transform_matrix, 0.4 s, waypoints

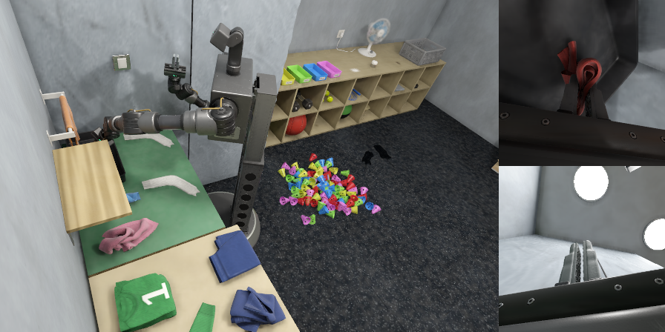R 343 -196 1292, -11 29 95, -99 -10 -8, 6. L 741 30 833, 60 -23 -77, 72 -27 64, 12. Base. Camera 61 1330 2058, -9 -72 -69, -99 -1 15
right matrix: -0.069 -0.992 -0.107 0.343 0.951 -0.098 0.292 -0.196 -0.300 -0.082 0.950 1.292; gripper: 0.006
left matrix: 0.357 0.719 0.597 0.741 0.934 -0.270 -0.233 0.030 -0.006 0.641 -0.768 0.833; gripper: 0.012
base: 0.000 0.000 0.000

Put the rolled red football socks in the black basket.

right matrix: -0.069 -0.992 -0.108 0.343 0.951 -0.098 0.292 -0.196 -0.300 -0.082 0.950 1.292; gripper: 0.008
left matrix: 0.360 0.716 0.599 0.738 0.933 -0.274 -0.233 0.037 -0.003 0.643 -0.766 0.819; gripper: 0.006
